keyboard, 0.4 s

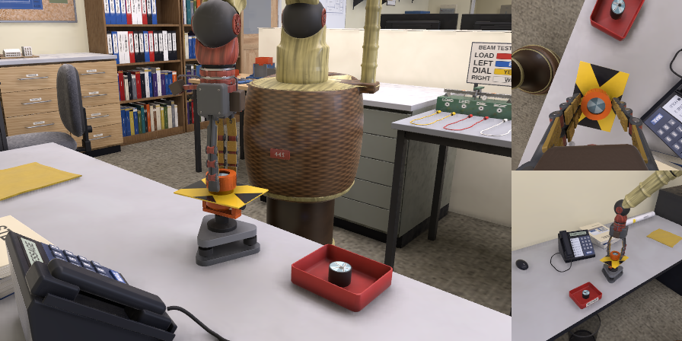R -67 280 847, 1 100 1, -24 1 -97, 65. Camera 441, 0 30 95, 100 0 0

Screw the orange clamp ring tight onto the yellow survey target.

> d1 x12
